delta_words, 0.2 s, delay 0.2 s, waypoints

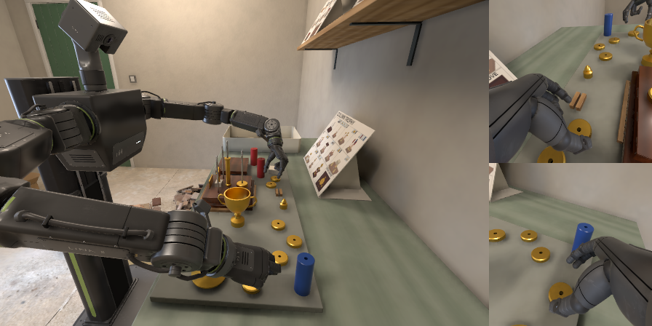R 14 365 342, 4 87 50, 100 0 -7, 58, tips 12 4 104, 20 74 106, 6 74 105, -9 34 56, -18 33 50. L 109 367 803, -38 86 -33, -65 0 76, 39, tips 13 -4 104, 13 -74 106, 5 -37 62, -8 -34 55, -18 -33 50. Base. Camera 440, 0 37 93, 100 0 0

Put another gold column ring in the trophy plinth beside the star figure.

R left 1 tipaway 0 close 1t500500500i500500500m500500500r500500500l500500499 L down 25 ccw 1 open 1t500500501i500500500m500500500r500500500l500499499 B501499499
